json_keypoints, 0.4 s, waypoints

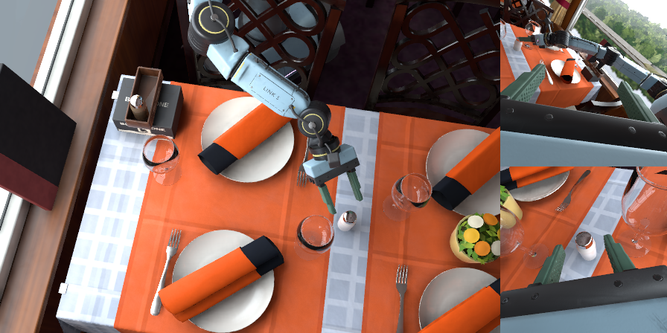R 747 -353 98, 82 -13 -56, -15 -99 1, 60. L 477 109 319, 4 -100 -7, -93 -6 37, 110. Camera 896 -755 1306, -27 22 -94, 59 81 2
{"right": {"points": [649.0, -337.5, 166.0, 753.1, -313.7, 98.2, 740.9, -392.5, 98.7]}, "left": {"points": [472.0, 228.3, 327.6, 416.3, 104.7, 342.9, 537.1, 112.7, 295.4]}}

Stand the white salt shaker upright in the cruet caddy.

{"right": {"points": [674.8, -340.5, 129.6, 778.9, -316.8, 61.8, 766.7, -395.6, 62.4]}, "left": {"points": [471.8, 228.4, 327.5, 416.1, 104.7, 342.8, 536.8, 112.8, 295.4]}}
